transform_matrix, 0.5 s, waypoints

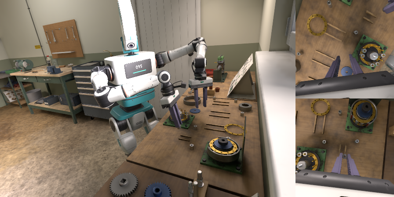R 538 -35 894, 22 11 -97, 45 -89 0, 19. L 479 207 898, 4 -3 -100, -47 -88 1, 38. Base. Camera 1135 -564 1363, -80 48 -36, 56 82 -12
right matrix: 0.868 0.447 0.217 0.538 0.433 -0.894 0.110 -0.035 0.243 -0.001 -0.970 0.894; gripper: 0.019
left matrix: 0.883 -0.467 0.044 0.479 -0.466 -0.884 -0.032 0.207 0.054 0.008 -0.999 0.898; gripper: 0.038
base: 0.000 0.000 0.000

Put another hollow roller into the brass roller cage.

right matrix: 0.876 0.433 0.212 0.427 0.422 -0.901 0.100 0.048 0.235 0.002 -0.972 0.918; gripper: 0.000
left matrix: 0.947 -0.276 0.166 0.578 -0.272 -0.961 -0.049 0.340 0.173 0.001 -0.985 0.878
